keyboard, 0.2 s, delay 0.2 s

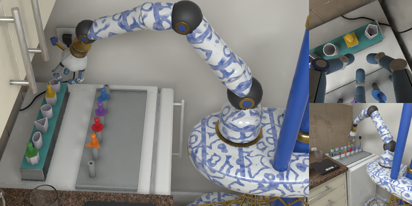R -314 1063 1294, -41 89 21, 80 23 56, 26, tips 0 -21 146, 18 10 146, -18 10 147. Base. Camera 2091, 0 68 74, 100 0 0

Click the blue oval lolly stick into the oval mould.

> d44 f6 s1 e4 j1
